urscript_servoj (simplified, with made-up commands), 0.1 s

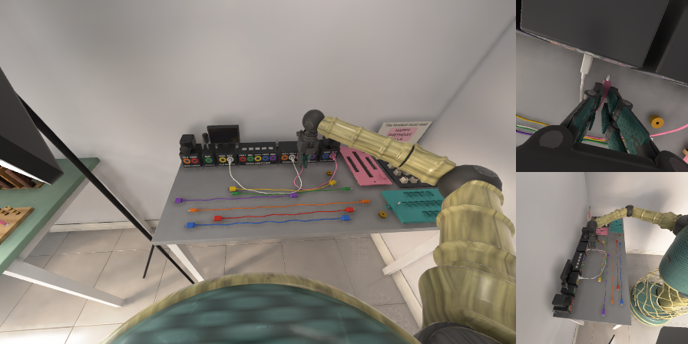R joints 78 50 101 101 -99 -91 49, 770 -255 62, 4 0 -100, 1 -100 0, 11. Torso joints 593. Base. Camera 132 -5 644, 71 -3 -71, -5 -100 0
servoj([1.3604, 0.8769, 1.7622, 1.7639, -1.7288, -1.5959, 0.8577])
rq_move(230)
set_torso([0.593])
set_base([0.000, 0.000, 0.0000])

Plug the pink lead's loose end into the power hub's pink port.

servoj([1.3656, 0.8672, 1.7572, 1.7406, -1.7276, -1.5929, 0.8443])
rq_move(255)
set_base([0.000, 0.000, -0.0004])
